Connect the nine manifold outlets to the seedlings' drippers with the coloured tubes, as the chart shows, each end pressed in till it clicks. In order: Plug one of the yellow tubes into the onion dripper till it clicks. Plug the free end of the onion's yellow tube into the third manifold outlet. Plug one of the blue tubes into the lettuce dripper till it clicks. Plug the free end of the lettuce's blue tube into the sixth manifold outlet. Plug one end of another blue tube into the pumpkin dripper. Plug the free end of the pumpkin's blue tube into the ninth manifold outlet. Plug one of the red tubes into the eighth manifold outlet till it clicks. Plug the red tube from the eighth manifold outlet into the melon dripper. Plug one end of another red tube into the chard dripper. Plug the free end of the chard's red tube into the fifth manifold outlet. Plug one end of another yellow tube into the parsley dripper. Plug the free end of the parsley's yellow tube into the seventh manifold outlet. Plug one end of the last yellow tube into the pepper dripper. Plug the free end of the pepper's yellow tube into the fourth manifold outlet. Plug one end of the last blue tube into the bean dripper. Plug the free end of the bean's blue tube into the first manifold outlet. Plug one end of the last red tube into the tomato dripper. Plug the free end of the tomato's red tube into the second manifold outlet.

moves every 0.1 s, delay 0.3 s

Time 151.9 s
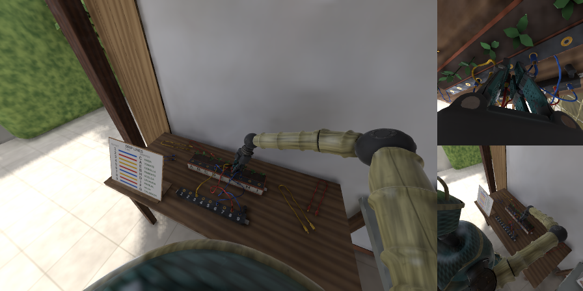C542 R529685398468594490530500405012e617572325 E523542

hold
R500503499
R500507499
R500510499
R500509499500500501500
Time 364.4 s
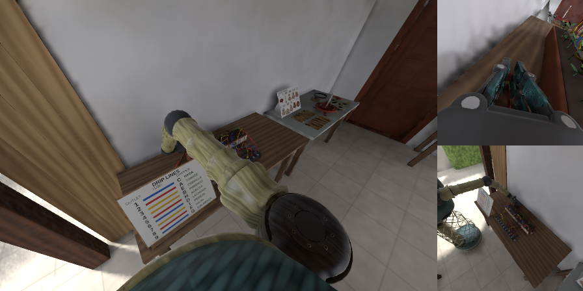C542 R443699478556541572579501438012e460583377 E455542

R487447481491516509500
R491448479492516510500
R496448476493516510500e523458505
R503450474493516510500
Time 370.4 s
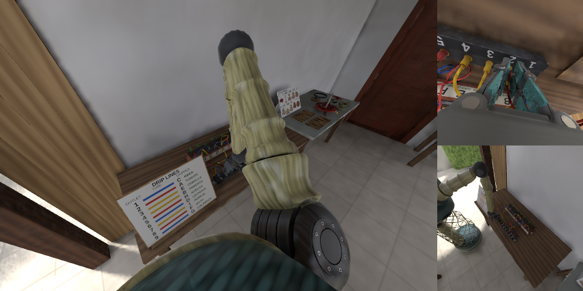C542 R515697404474593526421495439012e515523387 E455542

hold
hold
R499500500
R499501501
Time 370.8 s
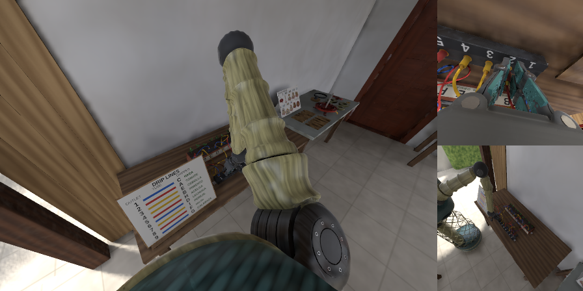C542 R515697404474593526421495439012e514524387 E455542

R499502500
R499503500
R500503499
R500503499
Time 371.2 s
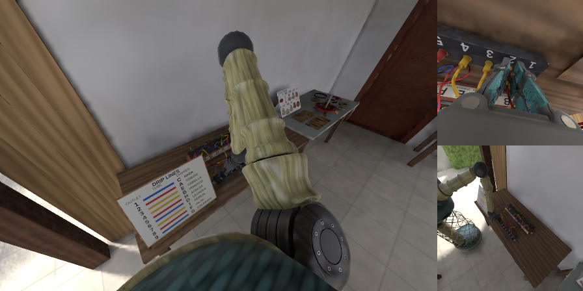C542 R515697405474593527421495439012e514524388 E455542

hold
hold
hold
R500503499498500498500
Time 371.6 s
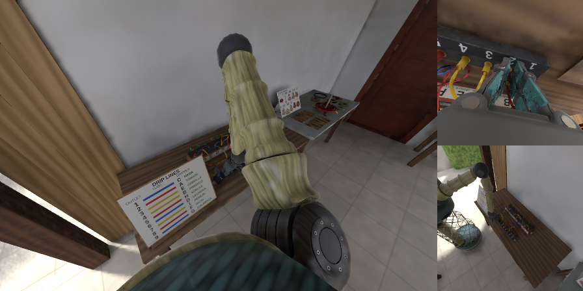C542 R515698405474593527421495439012e514525388 E455542

R500504499496500497500
R500506499492499495500
R500506500490499493500
R500508500492499494500
R499510500
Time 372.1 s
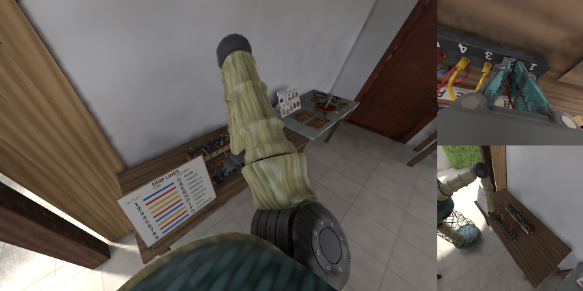C542 R515699405476594525421496439012e514526388 E455542

R499508500
R499507499
hold
R499507500498500499500
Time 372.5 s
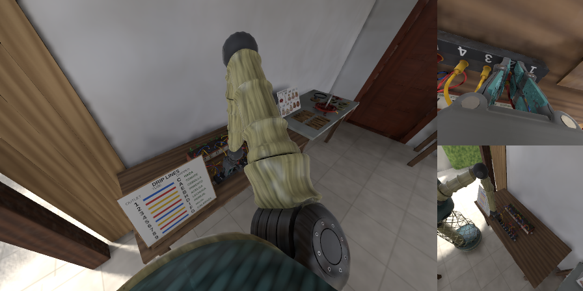C542 R515700405481597516421495439012e518525389 E455542

R499506500
R499502500
R499498500
R499497500
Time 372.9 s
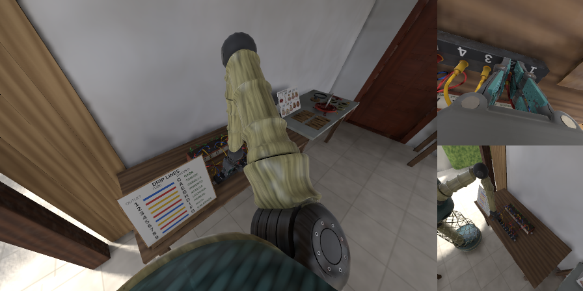C542 R515700405482597517421496439012e517525389 E455542

hold
hold
R499497499501500500512
hold
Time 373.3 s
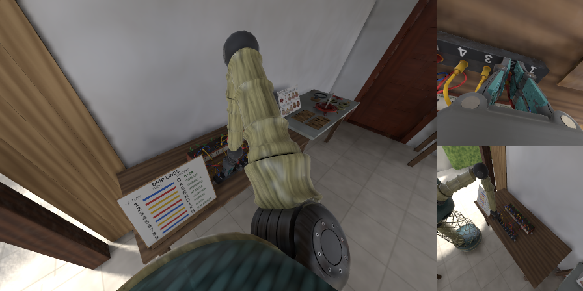C542 R515700405483597515421495439012e519524388 E455542

hold
hold
R501499499501500499500
R500498498502500497500
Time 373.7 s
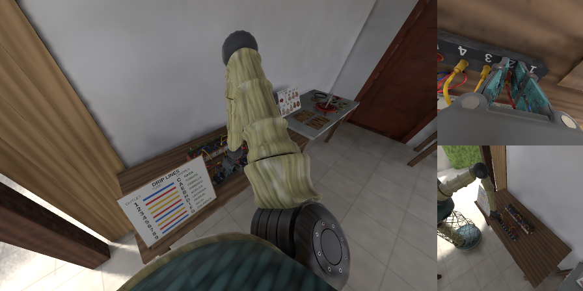C542 R515700405483597515421496439023e518523388 E455542

R500491497502500497500
R502483496
R504475494
R506470493
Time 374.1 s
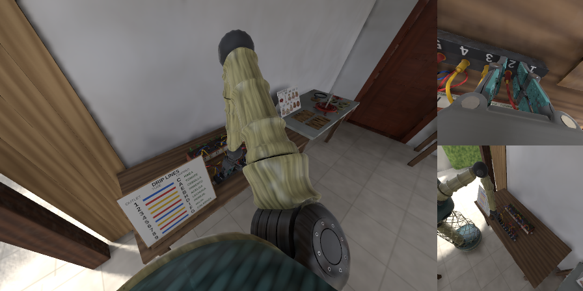C542 R515699405485597517421498439024e512523386 E455542

R506466493
R504463493
R504462495500500499500
R504462499499500498500
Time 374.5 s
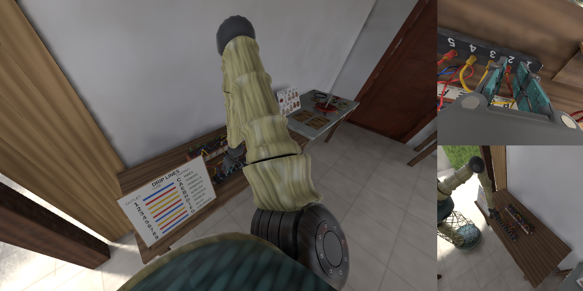C542 R516689403486597518421499439024e514513382 E455542

R503462507497500497500
R501462514495500497500
R499462521495500497500
R498461528495500496500
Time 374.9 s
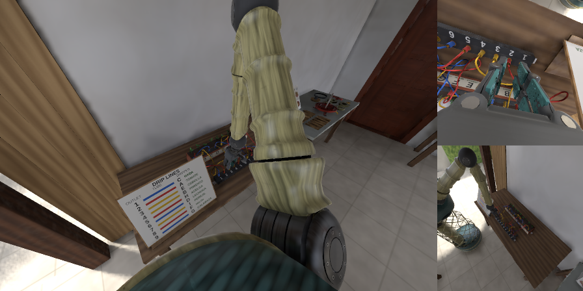C542 R519673401487598518421500439024e525498373 E455542

R496464530496500496500e556500489
R495470526497500498500e538503492
R497478519e521502495
R498486512e511500497
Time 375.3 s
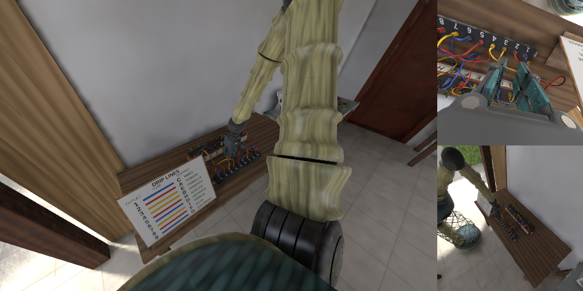C542 R518656409491599511421500439024e554490365 E455542

R499492507500500499500e504500499
Re501500500
hold
hold
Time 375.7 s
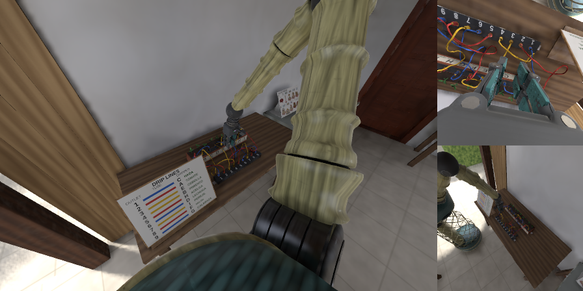C542 R517646418493599508421499439024e567490362 E455542

hold
hold
hold
hold
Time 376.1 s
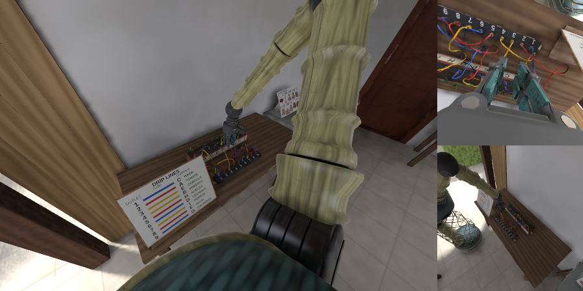C542 R517646419494600508421500439024e567490362 E455542

hold
hold
hold
hold
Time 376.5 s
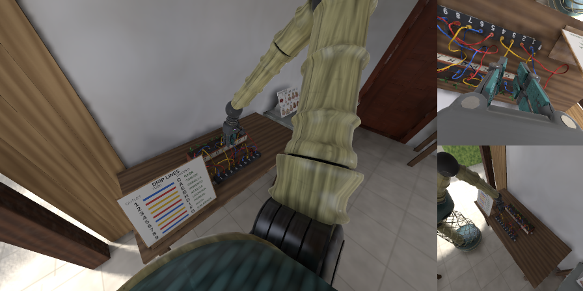C542 R517646419494600508421500439024e567490362 E455542

hold
hold
hold
hold
